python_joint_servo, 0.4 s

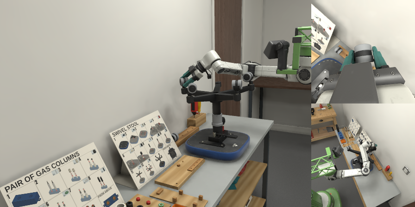R joints 23 87 -78 103 44 -78 22, 993 223 406, 75 21 -63, 60 -61 52, 55. Torso joints 404. Base. Camera 180 1740 729, 55 -80 -25, -83 -55 -6
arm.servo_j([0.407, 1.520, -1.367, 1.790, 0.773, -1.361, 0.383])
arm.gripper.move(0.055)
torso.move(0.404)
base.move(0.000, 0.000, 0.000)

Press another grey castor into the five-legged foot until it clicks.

arm.servo_j([0.412, 1.520, -1.357, 1.807, 0.777, -1.370, 0.391])
arm.gripper.move(0.045)
torso.move(0.403)
